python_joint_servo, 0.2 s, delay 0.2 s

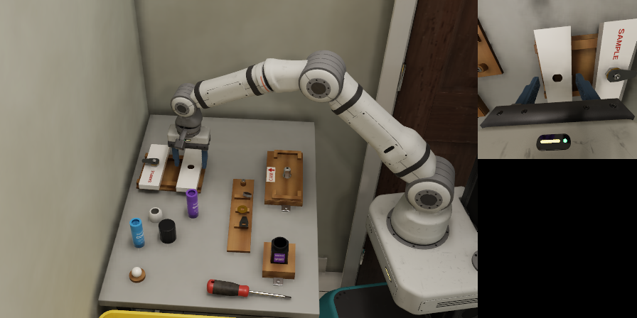R joints 25 43 76 0 61 -100, 645 -269 52, 1 0 -100, 97 -25 1, 68. Torso joints 382. Camera 695 1016 1262, -11 -72 -68, -99 14 0
arm.servo_j([0.431, 0.747, 1.324, -0.002, 1.062, -1.746])
arm.gripper.move(0.068)
torso.move(0.382)

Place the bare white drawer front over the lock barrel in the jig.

arm.servo_j([0.427, 0.765, 1.346, -0.012, 1.020, -1.737])
